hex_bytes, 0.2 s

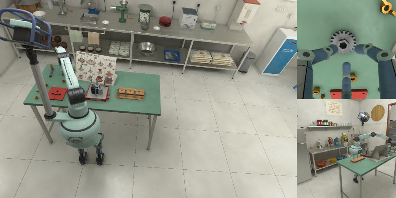R -758 1379 1622, 2 100 -1, 86 -2 -52, 38, tips 0 -27 146, 23 13 146, -23 14 146. Base. Camera 1437, 8 73 68, 99 -11 0

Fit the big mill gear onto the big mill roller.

80F7B885C800800800BB0800800800800800800800800800800800800
